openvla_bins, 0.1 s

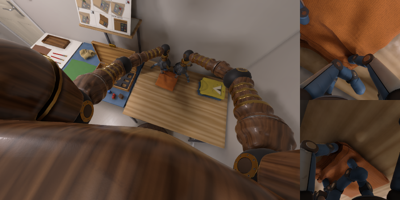R 274 -251 1063, -13 38 92, -42 81 -40, 38, tips 0 -55 179, 140 0 161, 0 3 174, 26 0 113. L 145 -303 1089, 7 42 90, -42 84 -36, 35, tips 0 6 176, -26 0 114, 0 -49 179, -141 0 161. Base. Head 18 69. Camera 932, 0 -36 -93

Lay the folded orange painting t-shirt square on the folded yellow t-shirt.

128 129 129 127 128 128 49 128 128 128 128 128 128 128 128 128 128 128 128 128 128 128 128 128 128 48 128 128 128 128 128 128 128 128 128 128 128 128 128 128 128 128 128
